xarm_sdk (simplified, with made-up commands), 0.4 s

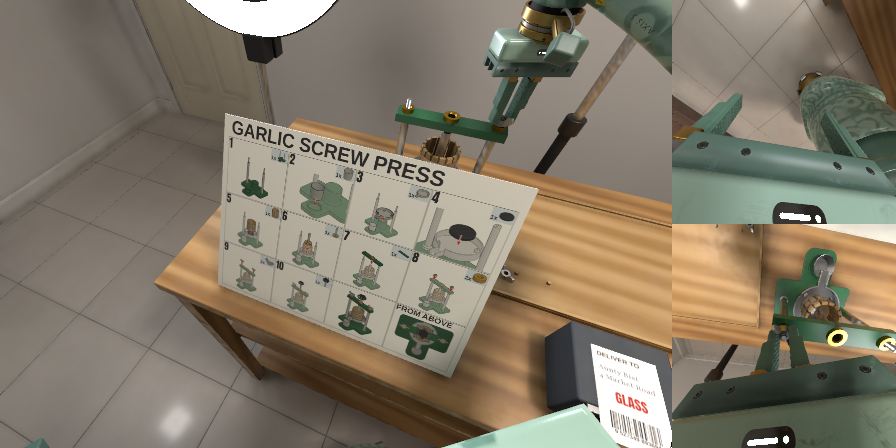R 541 -391 1031, 0 0 -100, 23 97 0, 15. L 192 363 656, 0 0 -100, 0 -100 0, 110. Base. Camera 166 -17 1303, 61 -14 -78, -23 -97 0
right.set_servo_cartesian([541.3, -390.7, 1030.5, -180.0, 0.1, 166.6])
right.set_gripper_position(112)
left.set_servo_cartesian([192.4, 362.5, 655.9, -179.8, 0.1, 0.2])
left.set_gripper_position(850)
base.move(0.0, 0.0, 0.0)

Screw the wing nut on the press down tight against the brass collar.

right.set_servo_cartesian([541.4, -391.6, 1030.1, -180.0, 0.1, 131.9])
right.set_gripper_position(0)
left.set_servo_cartesian([192.5, 362.5, 655.9, -179.8, 0.1, 0.2])
base.move(0.0, -0.1, 0.0)
